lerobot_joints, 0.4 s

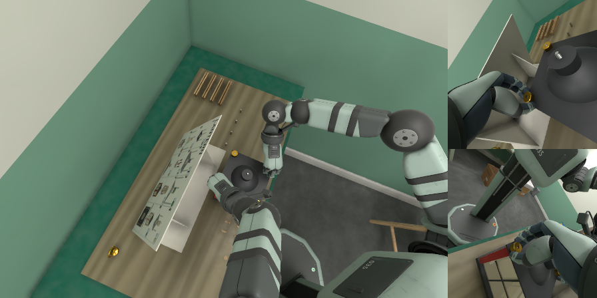R joints 117 0 29 67 -21 -83 -113, 466 -20 193, -7 3 -100, -89 44 7, 17, tips 12 21 104, 20 51 106, 5 51 106, -8 34 55. L joints 140 19 34 125 42 19 6, 497 155 191, 7 1 -100, -100 -7 -7, 17, tips 13 -22 104, 20 -54 106, 5 -51 106, -8 -34 55. Torso joints 726. Base. Camera 388 274 880, 28 -27 -92, -53 -85 8
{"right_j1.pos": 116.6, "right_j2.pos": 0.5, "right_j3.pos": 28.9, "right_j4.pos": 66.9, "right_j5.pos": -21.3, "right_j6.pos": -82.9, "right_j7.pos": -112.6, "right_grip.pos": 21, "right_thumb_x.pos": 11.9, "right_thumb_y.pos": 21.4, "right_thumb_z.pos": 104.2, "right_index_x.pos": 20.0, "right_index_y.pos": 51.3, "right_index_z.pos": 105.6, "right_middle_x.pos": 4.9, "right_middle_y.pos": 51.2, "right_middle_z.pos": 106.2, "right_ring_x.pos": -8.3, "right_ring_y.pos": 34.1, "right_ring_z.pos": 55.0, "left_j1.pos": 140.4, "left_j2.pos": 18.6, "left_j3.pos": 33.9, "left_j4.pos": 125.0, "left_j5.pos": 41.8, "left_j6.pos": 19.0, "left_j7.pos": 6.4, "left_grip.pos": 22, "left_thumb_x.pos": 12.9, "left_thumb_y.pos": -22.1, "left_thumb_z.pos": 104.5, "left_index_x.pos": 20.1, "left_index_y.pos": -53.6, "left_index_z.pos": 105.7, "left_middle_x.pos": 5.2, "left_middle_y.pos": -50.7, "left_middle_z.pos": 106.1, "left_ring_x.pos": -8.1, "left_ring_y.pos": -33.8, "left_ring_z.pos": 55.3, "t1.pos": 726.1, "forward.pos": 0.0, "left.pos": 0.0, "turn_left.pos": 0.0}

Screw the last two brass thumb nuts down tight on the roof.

{"right_j1.pos": 125.2, "right_j2.pos": 15.0, "right_j3.pos": 32.6, "right_j4.pos": 91.7, "right_j5.pos": -8.6, "right_j6.pos": -47.3, "right_j7.pos": -92.7, "right_grip.pos": 1, "right_thumb_x.pos": 13.9, "right_thumb_y.pos": 34.7, "right_thumb_z.pos": 101.7, "right_index_x.pos": 19.0, "right_index_y.pos": 49.5, "right_index_z.pos": 103.5, "right_middle_x.pos": 4.9, "right_middle_y.pos": 47.8, "right_middle_z.pos": 103.6, "right_ring_x.pos": -8.3, "right_ring_y.pos": 34.1, "right_ring_z.pos": 52.0, "left_j1.pos": 140.9, "left_j2.pos": 36.2, "left_j3.pos": 23.3, "left_j4.pos": 119.1, "left_j5.pos": 10.1, "left_j6.pos": 0.5, "left_j7.pos": -56.6, "left_grip.pos": 0, "left_thumb_x.pos": 14.0, "left_thumb_y.pos": -36.3, "left_thumb_z.pos": 101.3, "left_index_x.pos": 19.0, "left_index_y.pos": -43.8, "left_index_z.pos": 103.4, "left_middle_x.pos": 5.2, "left_middle_y.pos": -45.6, "left_middle_z.pos": 102.8, "left_ring_x.pos": -8.1, "left_ring_y.pos": -33.9, "left_ring_z.pos": 52.0, "t1.pos": 726.1, "forward.pos": 0.0, "left.pos": 0.1, "turn_left.pos": 0.0}
